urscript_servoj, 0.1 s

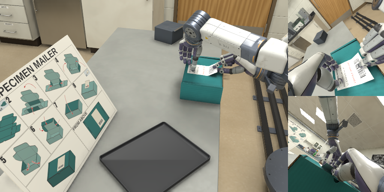R joints 33 5 -72 97 -68 -82 80, 568 51 870, 90 -13 -42, 42 -6 91, 0, tips 15 40 124, 17 53 125, 7 43 68, -10 41 61, -22 40 55. L joints 79 18 -74 57 103 -71 -53, 657 36 868, 0 0 -100, -8 100 0, 33, tips 15 -23 124, 21 -71 125, 4 -71 125, -13 -72 122, -28 -74 109. Torso joints 597. Base. Camera 714 996 1374, 11 -81 -57, -99 -14 0
servoj([0.5686, 0.0897, -1.2571, 1.6847, -1.1830, -1.4332, 1.4041]) # right
rq_move(255) # right
set_thumb([0.015, 0.040, 0.124]) # right
set_index([0.017, 0.053, 0.125]) # right
set_middle([0.007, 0.043, 0.068]) # right
set_ring([-0.010, 0.041, 0.061]) # right
set_little([-0.022, 0.040, 0.055]) # right
servoj([1.3811, 0.3208, -1.2840, 0.9894, 1.7966, -1.2412, -0.9237]) # left
rq_move(167) # left
set_thumb([0.015, -0.023, 0.124]) # left
set_index([0.021, -0.071, 0.125]) # left
set_middle([0.004, -0.071, 0.125]) # left
set_ring([-0.013, -0.072, 0.122]) # left
set_little([-0.028, -0.074, 0.109]) # left
set_torso([0.597])
set_base([0.000, 0.000, 0.0000])

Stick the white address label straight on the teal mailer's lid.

servoj([0.5673, 0.0887, -1.2589, 1.6876, -1.1855, -1.4358, 1.4014]) # right
set_thumb([0.016, 0.044, 0.123]) # right
set_index([0.018, 0.050, 0.124]) # right
set_little([-0.021, 0.040, 0.055]) # right
servoj([1.3894, 0.3812, -1.2992, 1.1134, 1.8036, -1.2252, -0.8544]) # left
rq_move(165) # left
set_thumb([0.015, -0.022, 0.125]) # left
set_base([0.000, 0.000, -0.0002])
